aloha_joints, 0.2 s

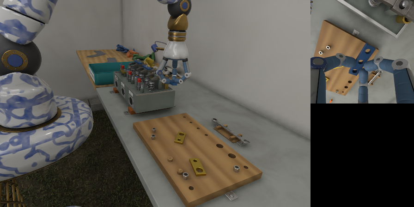R joints -9 25 -12 101 5 55 -4, 519 -4 138, 0 -1 -100, 100 -2 0, 14, tips 0 -22 133, 9 8 131, -8 8 130. Torso joints 514. Base. Camera 163 -577 354, 41 82 -41, 90 -43 4
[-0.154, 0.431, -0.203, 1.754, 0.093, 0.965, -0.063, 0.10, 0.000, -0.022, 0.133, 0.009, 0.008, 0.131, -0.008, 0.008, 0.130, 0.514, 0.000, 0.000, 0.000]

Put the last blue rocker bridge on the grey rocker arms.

[-0.243, 0.424, -0.182, 1.709, 0.084, 1.017, 0.053, 0.00, 0.000, -0.009, 0.124, 0.006, 0.000, 0.126, -0.006, 0.000, 0.125, 0.514, 0.000, 0.000, 0.000]
